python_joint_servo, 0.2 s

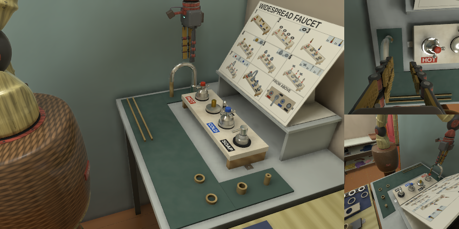R joints -39 30 25 69 -1 55 26, 568 431 199, 0 -1 -100, 23 -97 1, 34. Torso joints 253. Camera 398 -597 599, 8 83 -55, 100 -10 -1
arm.servo_j([-0.679, 0.530, 0.439, 1.212, -0.015, 0.960, 0.454])
arm.gripper.move(0.034)
torso.move(0.253)

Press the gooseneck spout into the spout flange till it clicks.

arm.servo_j([-0.722, 0.565, 0.425, 1.175, -0.006, 0.971, 0.486])
